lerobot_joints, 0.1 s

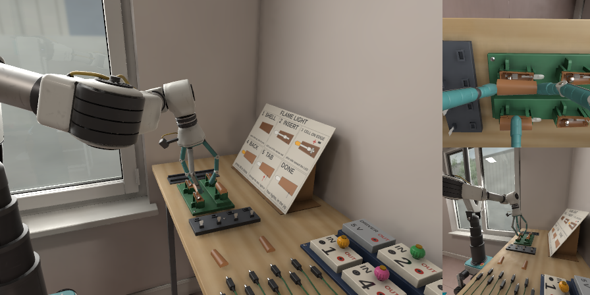R joints 78 39 -92 112 64 -81 15, 592 -104 78, 21 0 -98, 48 87 11, 53, tips 0 -35 199, 31 19 200, -24 13 198. Torso joints 364. Base. Camera 347 -910 492, 34 88 -33, 94 -35 0
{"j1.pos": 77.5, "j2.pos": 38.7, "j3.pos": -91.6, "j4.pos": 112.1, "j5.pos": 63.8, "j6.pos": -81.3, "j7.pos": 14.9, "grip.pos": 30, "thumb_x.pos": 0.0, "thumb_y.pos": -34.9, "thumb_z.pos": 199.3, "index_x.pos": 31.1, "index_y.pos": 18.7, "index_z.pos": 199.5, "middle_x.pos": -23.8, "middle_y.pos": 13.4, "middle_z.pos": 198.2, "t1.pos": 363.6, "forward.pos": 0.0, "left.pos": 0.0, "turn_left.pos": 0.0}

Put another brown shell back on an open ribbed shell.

{"j1.pos": 77.3, "j2.pos": 38.6, "j3.pos": -91.6, "j4.pos": 111.5, "j5.pos": 64.2, "j6.pos": -81.1, "j7.pos": 14.3, "grip.pos": 21, "thumb_x.pos": 0.0, "thumb_y.pos": -29.9, "thumb_z.pos": 198.7, "index_x.pos": 26.9, "index_y.pos": 12.4, "index_z.pos": 198.5, "middle_x.pos": -23.9, "middle_y.pos": 13.6, "middle_z.pos": 198.7, "t1.pos": 363.6, "forward.pos": 0.0, "left.pos": 0.1, "turn_left.pos": 0.0}
